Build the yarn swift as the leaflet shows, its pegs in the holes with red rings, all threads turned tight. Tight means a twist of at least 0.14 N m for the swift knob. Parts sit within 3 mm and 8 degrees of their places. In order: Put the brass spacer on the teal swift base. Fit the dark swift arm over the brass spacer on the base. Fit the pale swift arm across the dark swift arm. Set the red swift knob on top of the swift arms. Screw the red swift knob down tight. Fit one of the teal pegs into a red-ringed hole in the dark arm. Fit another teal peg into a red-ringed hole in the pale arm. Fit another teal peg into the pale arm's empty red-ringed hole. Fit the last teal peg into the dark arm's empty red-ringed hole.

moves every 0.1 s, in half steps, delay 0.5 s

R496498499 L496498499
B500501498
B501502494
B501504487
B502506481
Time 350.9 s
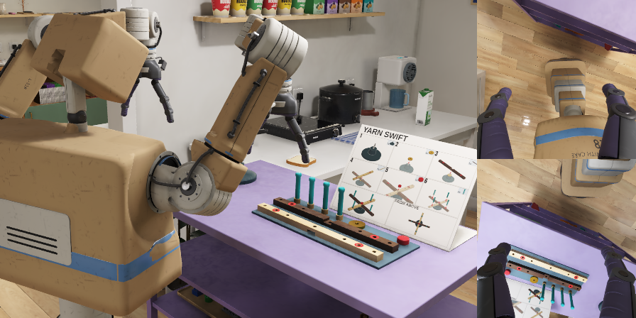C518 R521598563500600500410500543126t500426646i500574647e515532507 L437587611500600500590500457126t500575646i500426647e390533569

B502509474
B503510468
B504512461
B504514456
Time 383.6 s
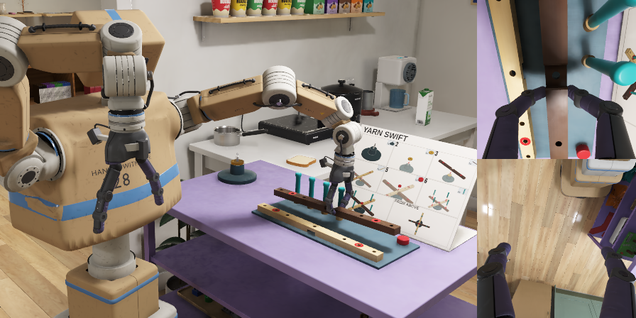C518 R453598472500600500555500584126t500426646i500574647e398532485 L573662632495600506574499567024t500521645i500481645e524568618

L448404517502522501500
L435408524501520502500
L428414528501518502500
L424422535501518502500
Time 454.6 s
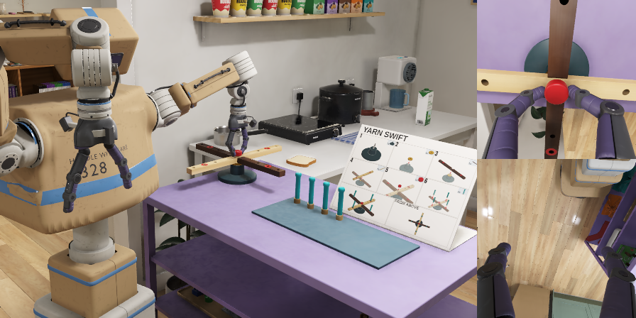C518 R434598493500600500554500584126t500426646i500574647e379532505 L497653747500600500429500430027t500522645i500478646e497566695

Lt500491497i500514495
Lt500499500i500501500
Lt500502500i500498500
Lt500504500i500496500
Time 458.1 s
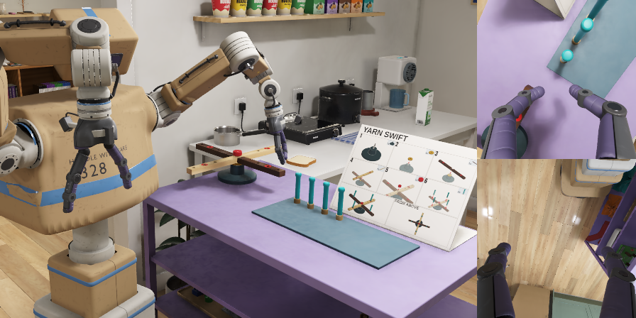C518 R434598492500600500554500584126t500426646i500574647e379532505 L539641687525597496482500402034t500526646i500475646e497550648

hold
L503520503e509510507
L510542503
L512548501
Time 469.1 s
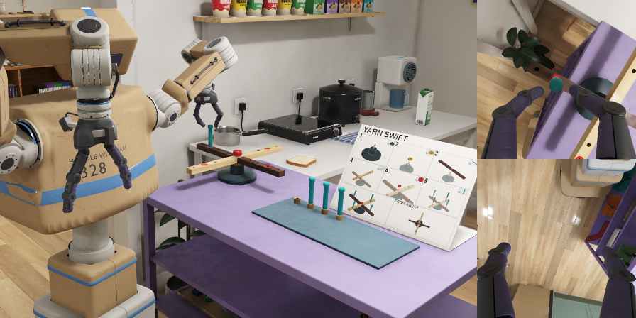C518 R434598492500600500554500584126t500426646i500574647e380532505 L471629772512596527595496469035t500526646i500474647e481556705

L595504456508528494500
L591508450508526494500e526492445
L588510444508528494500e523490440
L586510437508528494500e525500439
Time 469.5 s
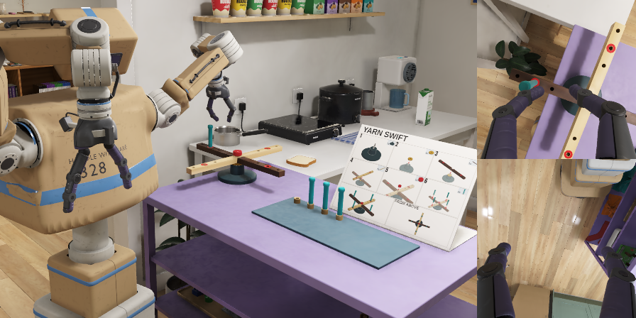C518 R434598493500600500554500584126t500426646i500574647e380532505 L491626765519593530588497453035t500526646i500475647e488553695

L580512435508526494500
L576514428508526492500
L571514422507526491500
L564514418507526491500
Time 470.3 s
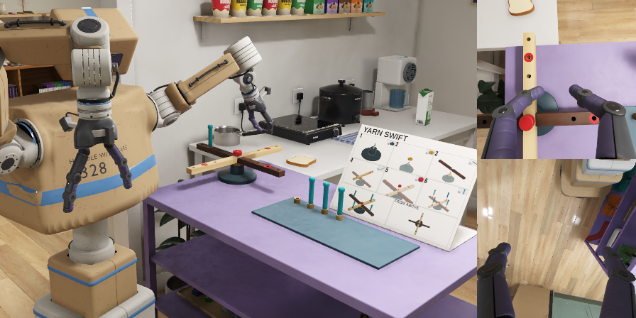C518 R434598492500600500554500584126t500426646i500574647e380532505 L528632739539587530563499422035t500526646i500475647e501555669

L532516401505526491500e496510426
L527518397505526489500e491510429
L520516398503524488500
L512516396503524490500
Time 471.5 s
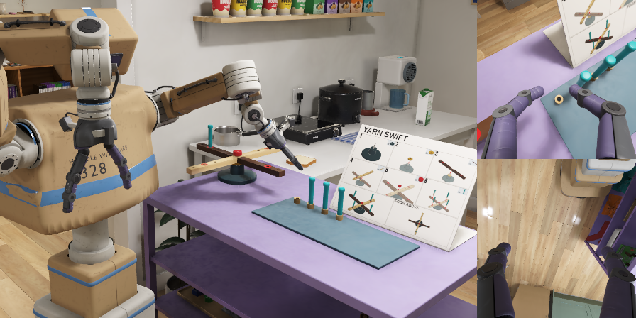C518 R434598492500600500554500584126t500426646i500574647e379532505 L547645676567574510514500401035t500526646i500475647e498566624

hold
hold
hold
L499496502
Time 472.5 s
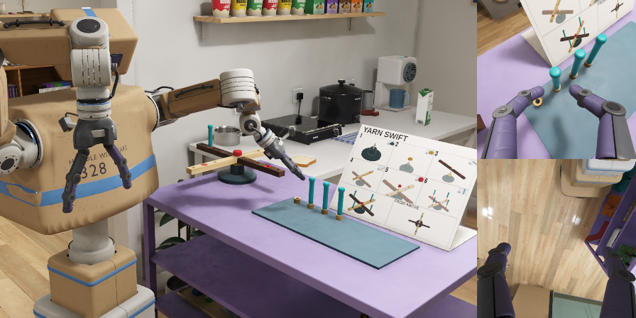C518 R434598492500600500554500584126t500426646i500574647e379532505 L548647670569572506509500400035t500526646i500475647e497569620

L531530502
L534536503
L529532502e507534496
L522524502e507528498
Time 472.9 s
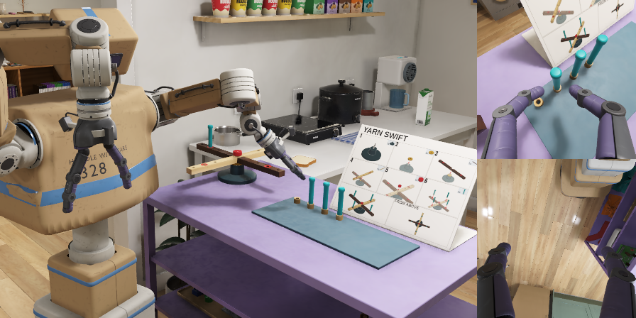C518 R434598492500600500554500584126t500426646i500574647e379532505 L548647670569572506509500400035t500526646i500475647e497569620

L514516502
L506506502
hold
hold
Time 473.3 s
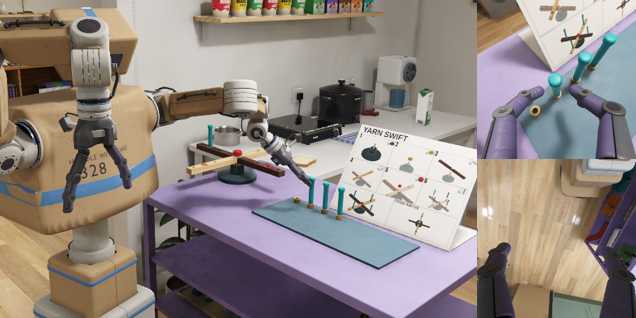C518 R434598492500600500554500584126t500426646i500574647e379532505 L555655671569572506509500400035t500526646i500475647e499577619

Lt500494500i500506500
L498498501
Lt500494500i500506500
Lt500494500i500506500
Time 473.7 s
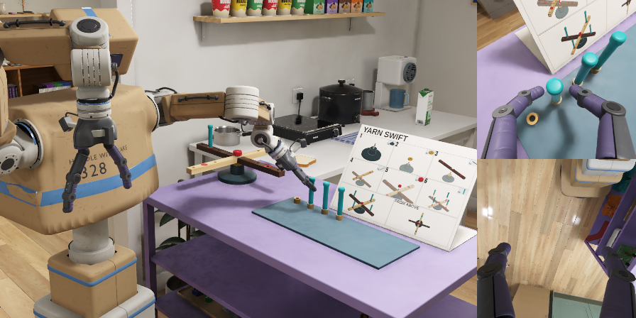C518 R434598492500600500554500584126t500426646i500574647e379532505 L557657671569572506509500400035t500526646i500475647e500580619

Lt500495500i500506500
Lt500494500i500506500
Lt500494500i500506500
Lt500497500i500503500
Lt500492496i500515494
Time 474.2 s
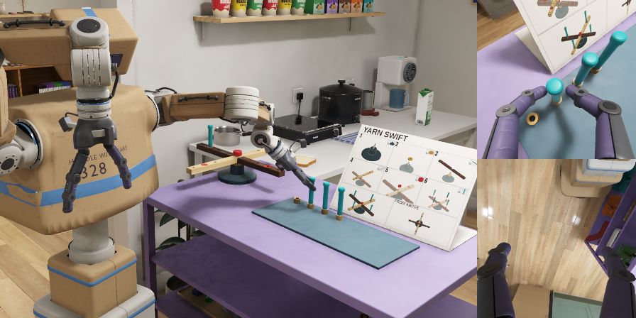C518 R434598492500600500554500584126t500426646i500574647e379532505 L557657671569572506509500400023t500520646i500480647e500580619

Lt500483491i500528485
L498494501t500476486i500536477
L498486501t500477487i500534479
L498476501i500535479
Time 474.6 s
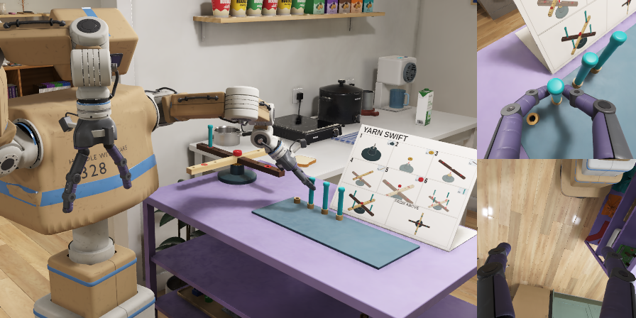C518 R434598492500600500554500584126t500426646i500574647e379532505 L557657671569572506509500400013t500514647i500485648e500580619

L498466501t500477488
L498460499
L498456501
L498460501
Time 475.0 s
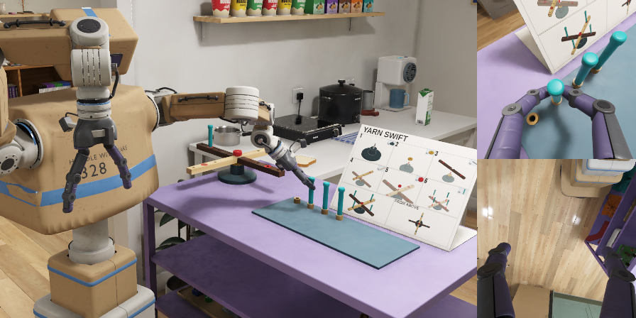C518 R434598492500600500554500584126t500426646i500574647e379532505 L557657671569572506509500400009t500513645i500487646e499580619

L498474501
hold
hold
hold
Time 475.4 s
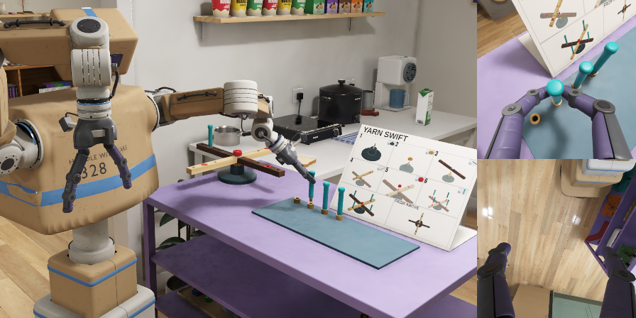C518 R434598492500600500554500584126t500426646i500574647e379532505 L558650671569572506509500400009t500512645i500487646e498574620

L494490523500492500500
L490486549500482500500
L485490575499472502500
L482498595499466502500e519502530
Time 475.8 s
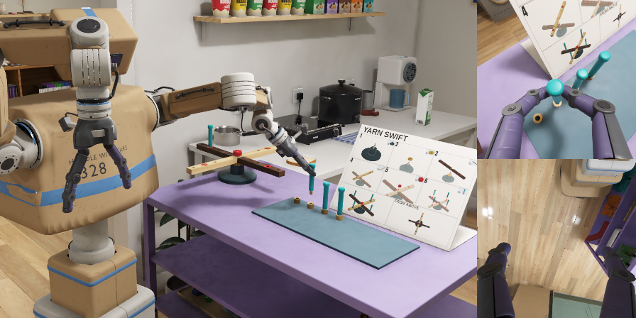C518 R434598492500600500554500584126t500426646i500574647e379532505 L557646671569572506509500400009t500512645i500487646e497572620

L478500602500464500500
L475500603500462500500
L474498601499464502500
L473494603499464502500
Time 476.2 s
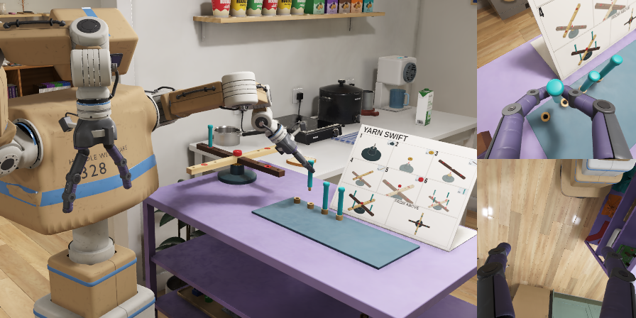C518 R434598492500600500554500584126t500426646i500574647e379532505 L555645683567572516524500403009t500512645i500487646e499571622

L472492600500462500500
L470488600502462501500
L468484599502462501500
L468482599501464502500e513500551
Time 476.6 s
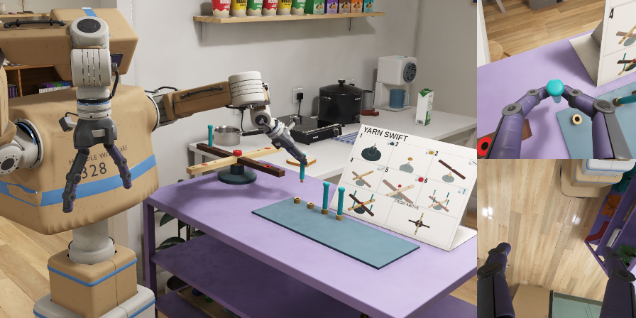C518 R434598492500600500554500584126t500426646i500574647e379532505 L551645705560573533549499413009t500512645i500487646e504573631

L469480597499464502500
L467476597500462500500
L465472596502462501500
L464470594501464502500
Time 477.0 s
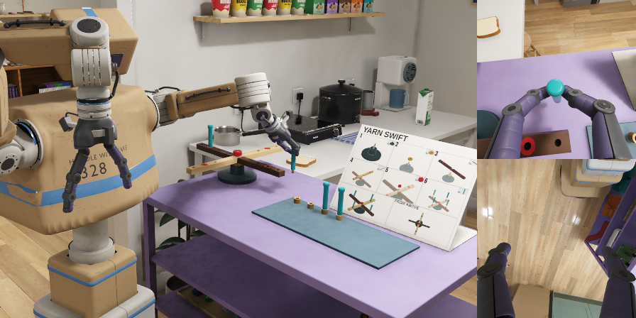C518 R434598492500600500554500584126t500426646i500574647e379532505 L545644725550574546568500427009t500512645i500487646e508574641

L462468593501464502500
L462468591502464501500
L462468585502466501500
L465474575502470501500
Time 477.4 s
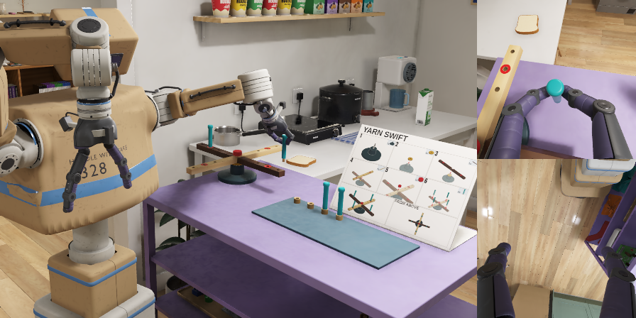C518 R434598493500600500554500584126t500426646i500574647e379532505 L537639748532574559587501451009t500512645i500487646e509574653

L475488553502478501500
L483500533502486501500
L492506512500494500500
L495510503500498500500
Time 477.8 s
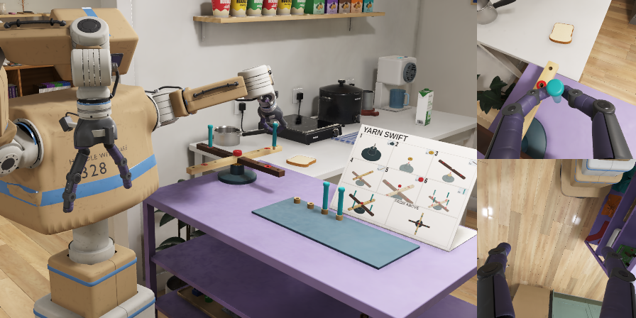C518 R434598493500600500554500584126t500426646i500574647e379532505 L529633767515574565597502474009t500512645i500487646e509572667

hold
hold
hold
hold
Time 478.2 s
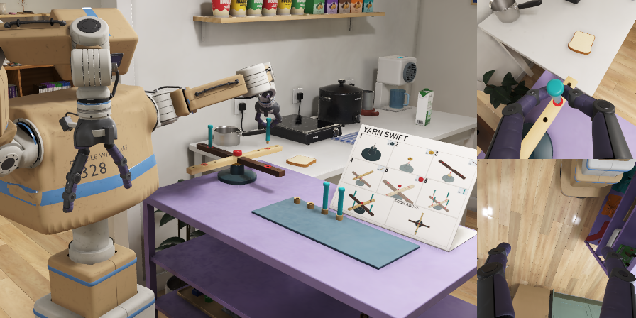C518 R434598492500600500554500584126t500426646i500574647e379532505 L527634774509574566599503483009t500512645i500487646e508573674

hold
L497498497
hold
L497496497
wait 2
L498506499
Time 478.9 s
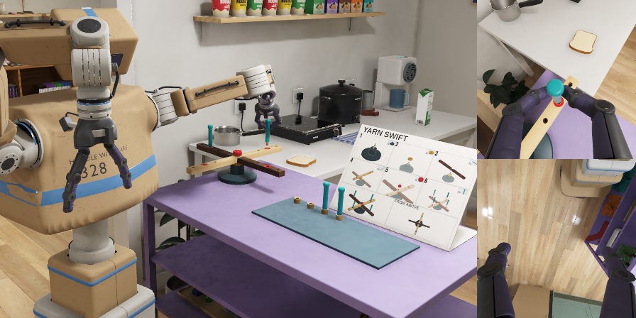C518 R434598492500600500554500584126t500426646i500574647e379532505 L527635774509574566599503483009t500512645i500487646e508574674

L500516500
L500520500
L498518499e502508499
L498508499e501502498
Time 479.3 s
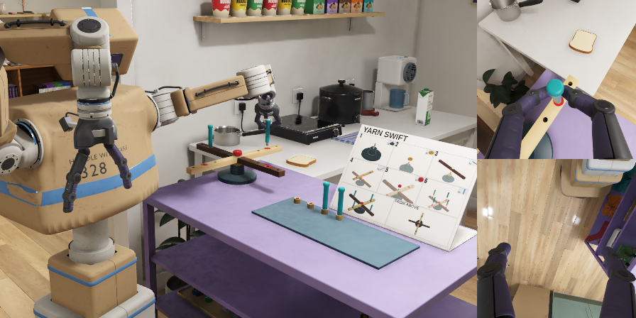C518 R434598492500600500554500584126t500426646i500574647e379532505 L527635773509574566599503483009t500512645i500487646e508574673

Le501502498
L497498497500500500500
hold
L498500499
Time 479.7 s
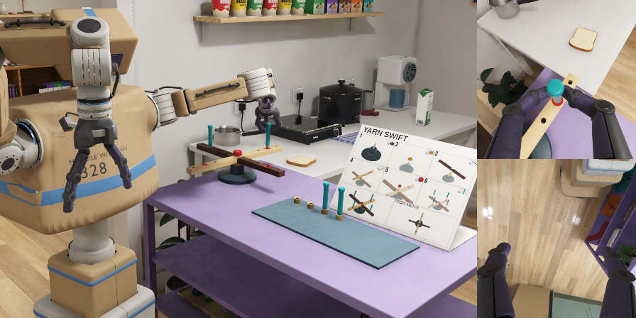C518 R434598493500600500554500584126t500426646i500574647e379532505 L527639774509574567599503483009t500512645i500487646e509576674

hold
L498506499
L496516499
L496522499
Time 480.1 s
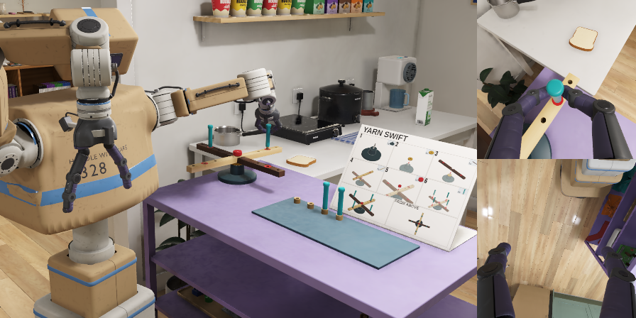C518 R434598492500600500554500584126t500426646i500574647e379532505 L527639773509574567599503483009t500512645i500487646e509577673

L496522499
L498518499
L498514501
hold
hold
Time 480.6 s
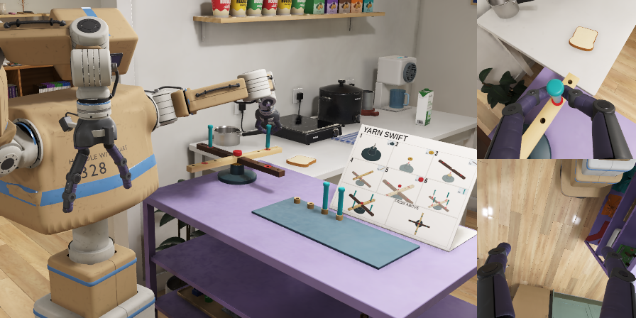C518 R434598492500600500554500584126t500426646i500574647e380532505 L527641773509574567599503483009t500512645i500487646e509578673

L498510499
L498514499
hold
hold
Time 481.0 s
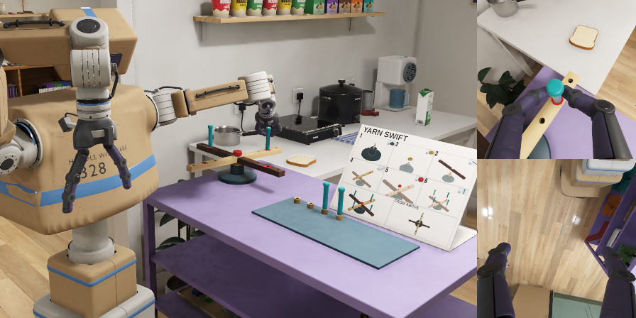C518 R434598492500600500554500584126t500426646i500574647e380532505 L527643773509573567599503483009t500512645i500487646e509579674

L496508501
L496502501
L496498501
L496494501t500483492i500528485
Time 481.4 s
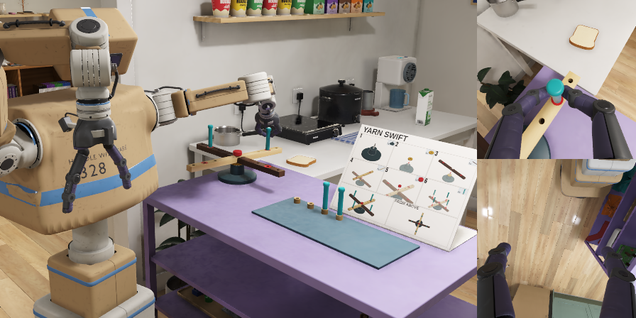C518 R434598492500600500554500584126t500426646i500574647e380532505 L527643773509573568599503483009t500512645i500487646e510579674

Lt500494498i500510496
L496496499t500501500i500499500
Lt500503500i500497500
Lt500505500i500496500
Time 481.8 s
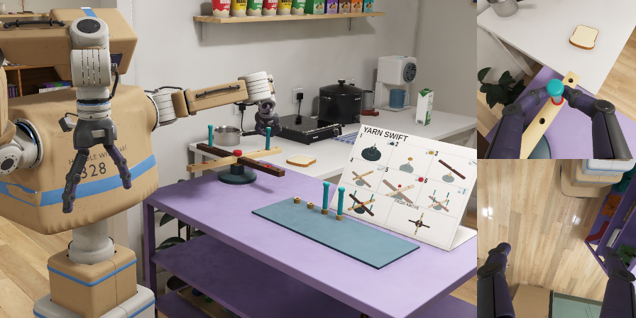C518 R434598492500600500554500584126t500426646i500574647e380532505 L527643773509574567599503483009t500512645i500487646e509579674

Lt500512500i500488500
Li500490500
Lt500507500i500493500
hold
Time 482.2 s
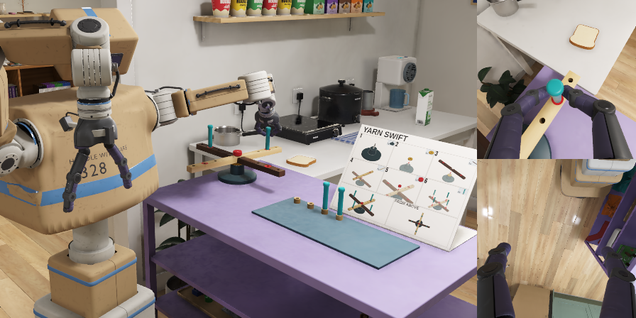C518 R434598493500600500554500584126t500426646i500574647e379532505 L527642773509574567599503483015t500515646i500484647e509578674

hold
L497492497
L495476482
L493462467
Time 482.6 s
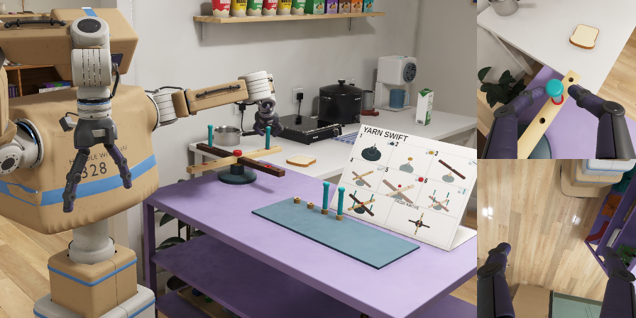C518 R434598492500600500554500584126t500426646i500574647e379532505 L527642773509574567599503483035t500526646i500475647e509578674

L495460459500502500500
L500470456500506500500
L513494446500514500500e501490451
L526516435500524500500
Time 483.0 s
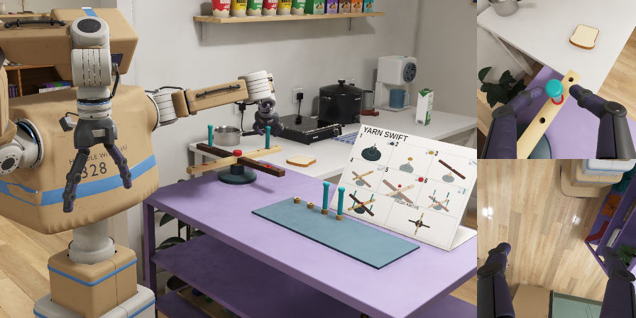C518 R434598493500600500554500584126t500426646i500574647e379532505 L526640771509574567599503483035t500526646i500474647e509577672

L535528420500530500500
L536528415500530500500
L535526410501532498500
L532524409499532498500
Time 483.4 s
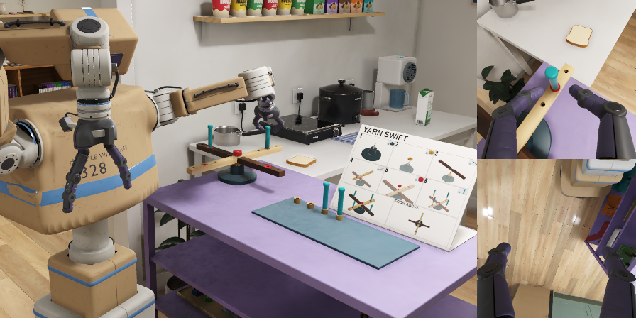C518 R434598492500600500554500584126t500426646i500574647e379532505 L528635762513574566598503478035t500526646i500474647e510573662

L530522407498532499500
L531520405498534499500
L528516406499534498500e482504439
L526512406501532498500e479500442
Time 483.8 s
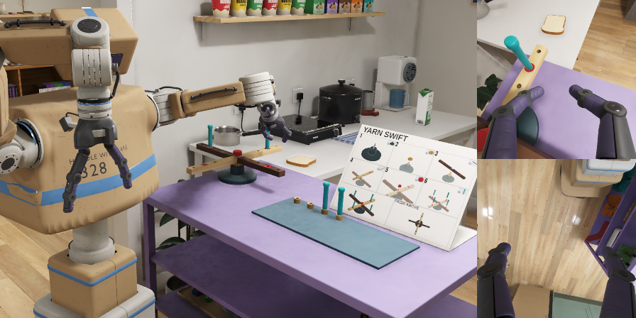C518 R434598492500600500554500584126t500426646i500574647e379532505 L536642744528573562590503457035t500526646i500474647e510577648

L524510401500532500500
L523508403498532499500
L521504402499534498500
L519502402499534498500
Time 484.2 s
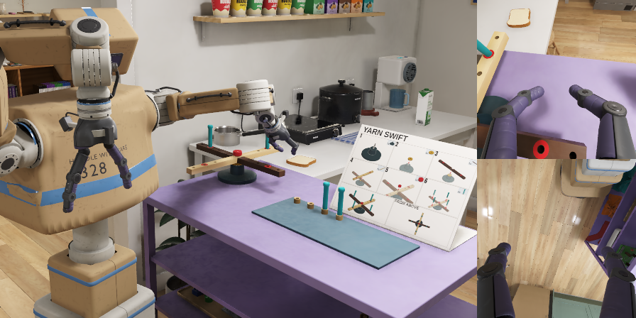C518 R434598492500600500554500584126t500426646i500574647e379532505 L544647721544573552575501434035t500526646i500474647e507579635

L518498399500532500500
L515494402500532500500
L513492400499534498500e464486459
L511490401499532498500
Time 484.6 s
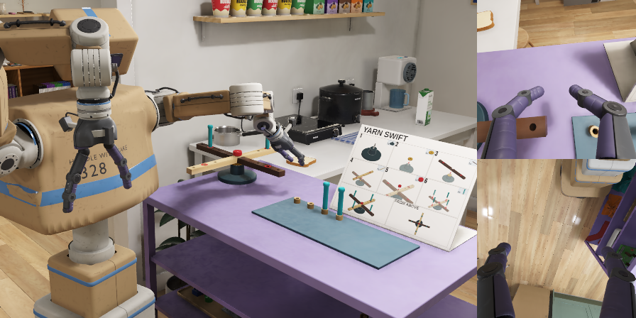C518 R434598492500600500554500584126t500426646i500574647e379532505 L549649702555573541560501420035t500526646i500474647e501579623

L512486404498532499500
L511488410498530499500
L514494429498524499500
L513498452498518499500e490492493
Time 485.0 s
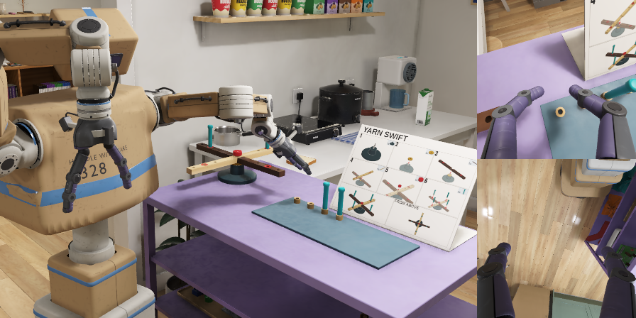C518 R434598492500600500554500584126t500426646i500574647e379532505 L553649680563572527539501408035t500526646i500474647e494578613

L508500477e496492499
Le501496502
L499498502
hold
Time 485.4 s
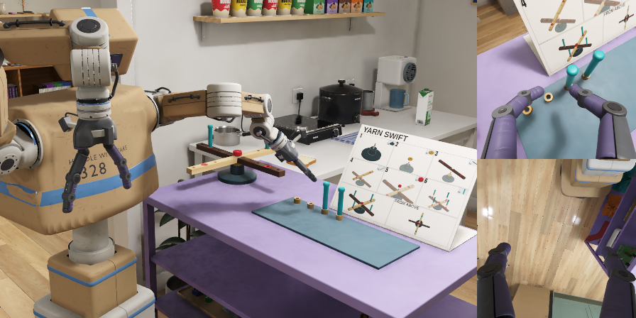C518 R434598492500600500554500584126t500426646i500574647e379532505 L556647661568572513519500402035t500526646i500474647e487576606

L501500502
L515514506501500498500
L531530509
L535536510
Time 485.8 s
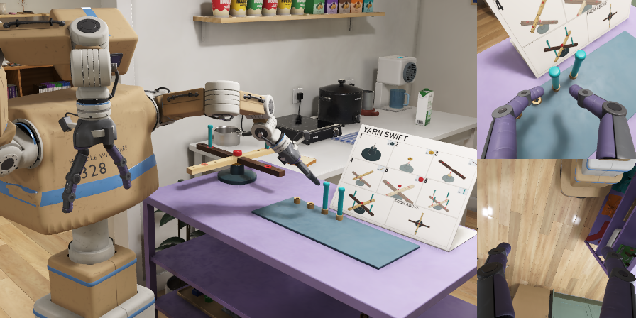C518 R434598492500600500554500584126t500426646i500574647e379532505 L558647658569572510515500401035t500526646i500474647e487574606

L533534507
L523524506
L515516504
L508506502
hold
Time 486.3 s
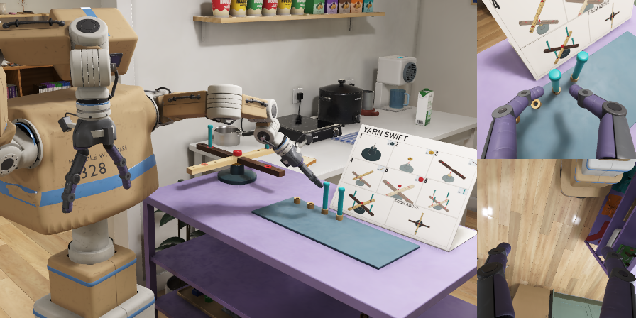C518 R434598492500600500554500584126t500426646i500574647e379532505 L563653659569572510515500401035t500526646i500474647e490580608

hold
Lt500496500i500505500
L498498501
Lt500496501i500505500
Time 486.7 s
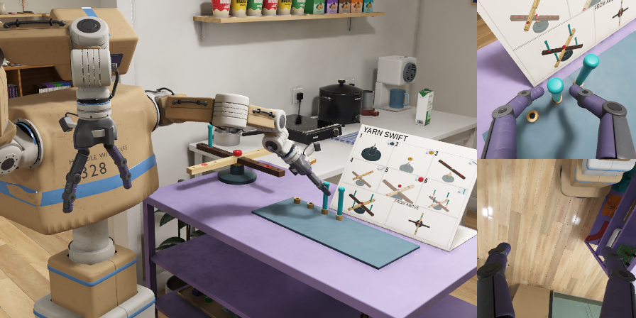C518 R434598492500600500554500584126t500426646i500574647e379532505 L568657660569572510515500401035t500526646i500474647e493584609

Lt500496501i500505500
Lt500495500i500505500
Lt500494500i500505500
Lt500494500i500505500
Lt500495500i500505500
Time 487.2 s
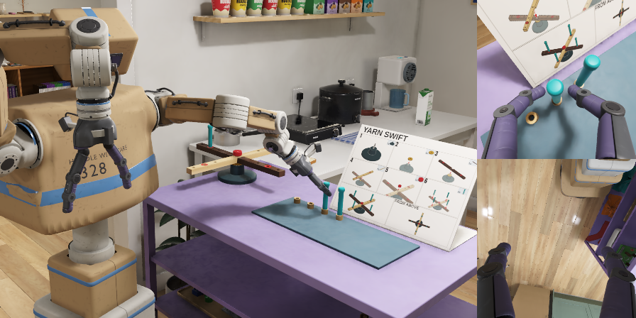C518 R434598492500600500554500584126t500426646i500574647e379532505 L568657660569572510515500401028t500523646i500478647e493584609

Lt500494500i500506500
Lt500495498i500507497
Lt500486493i500521490
Lt500478488i500532481
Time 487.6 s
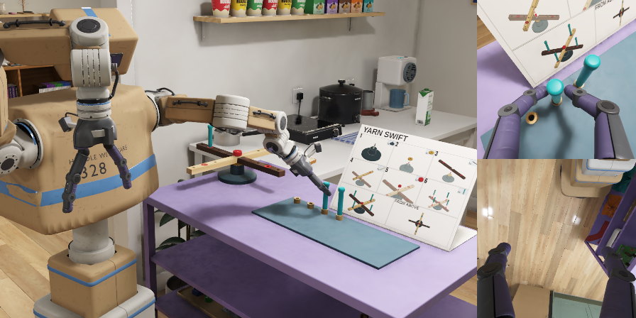C518 R434598492500600500554500584126t500426646i500574647e379532505 L568657660569572510515500401017t500517646i500483647e493584609

L498496501t500476487i500534480
L498486501i500534479
L498474501i500534480e498482501
L498466501e497474503
